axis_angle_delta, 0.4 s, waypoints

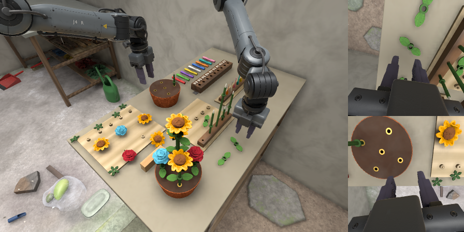R 27 -44 135, 8 8 -99, 63 -77 -1, 44. L 385 217 79, -4 7 -100, -82 -57 -1, 29. Base. Camera 723 -150 601, -67 22 -71, 32 95 -2

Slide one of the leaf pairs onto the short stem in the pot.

right position: -1.0 -12.6 -7.5; rotation: -0.47 0.55 -0.69 8.7; gripper: 4.8
left position: 4.2 -9.1 -2.1; rotation: 0.23 0.21 -0.95 7.0
base: 0.0 0.0 0.0
